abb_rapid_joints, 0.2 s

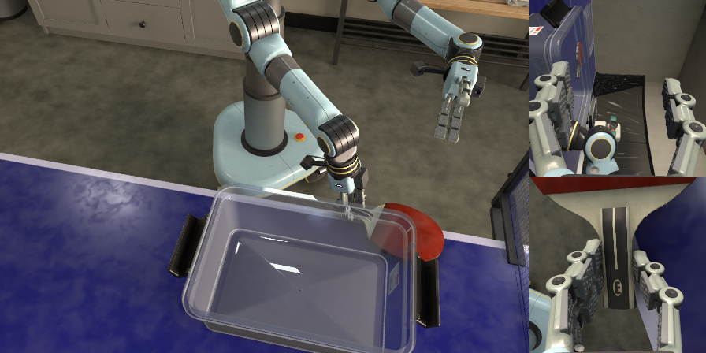R joints 53 0 31 9 -67 -30, 688 -209 11, 27 14 -95, 47 -88 0, 26. L joints 46 -10 50 79 -47 6, 738 -43 260, 60 -80 0, 0 0 100, 80. Torso joints 451. Camera 1049 -696 885, -51 34 -79, 55 84 1
T_ROB_R: MoveAbsJ [53.3,-0.1,31.2,8.7,-67.1,-30.3], vmax, fine, tool0;
T_ROB_R: g_MoveTo 26.2;
T_ROB_L: MoveAbsJ [45.6,-10.2,50.1,78.7,-46.7,5.7], vmax, fine, tool0;
T_ROB_L: g_MoveTo 80.0;
Set_torso [450.7];

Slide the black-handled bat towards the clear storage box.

T_ROB_R: MoveAbsJ [52.5,-0.2,33.2,8.2,-67.9,-30.0], vmax, fine, tool0;
T_ROB_R: g_MoveTo 48.5;
